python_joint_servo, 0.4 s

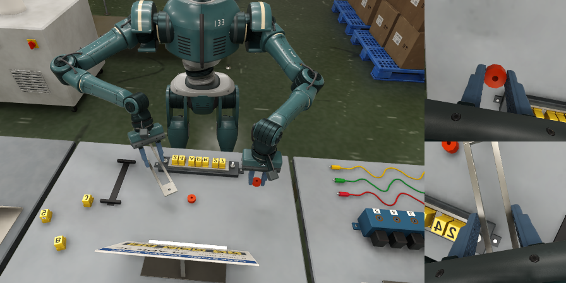R joints 69 53 -84 117 -121 66 39, 465 -166 91, 36 20 -91, 47 -88 0, 44. L joints 75 26 -73 68 -106 93 34, 575 174 118, 1 -1 -100, -9 -100 1, 27. Torso joints 467. Base. Camera 1100 9 822, -71 3 -71, 2 100 2
right.servo_j([1.198, 0.927, -1.471, 2.034, -2.121, 1.151, 0.679])
right.gripper.move(0.044)
left.servo_j([1.304, 0.459, -1.276, 1.185, -1.859, 1.625, 0.588])
left.gripper.move(0.027)
torso.move(0.467)
base.move(0.000, 0.000, 0.000)

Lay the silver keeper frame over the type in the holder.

right.servo_j([1.215, 0.841, -1.484, 2.015, -2.026, 1.118, 0.410])
right.gripper.move(0.034)
left.servo_j([1.304, 0.459, -1.276, 1.186, -1.859, 1.625, 0.588])
left.gripper.move(0.001)
